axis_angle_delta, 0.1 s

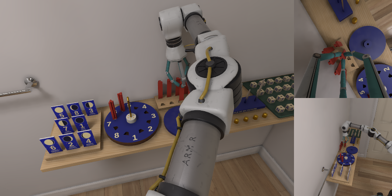R 701 -563 118, -1 -21 -98, -43 89 -18, 9, tips 0 -11 199, 8 5 199, -11 7 199. Base. Camera 101 -262 592, 75 -17 -64, -27 -96 -7

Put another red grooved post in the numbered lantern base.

position: 0.0 0.1 1.9; gripper: 1.5; thumb: 0.0 1.9 -0.8; index: -2.3 -1.3 -1.2; middle: 2.4 -1.4 -1.2
base: 0.0 0.0 0.0
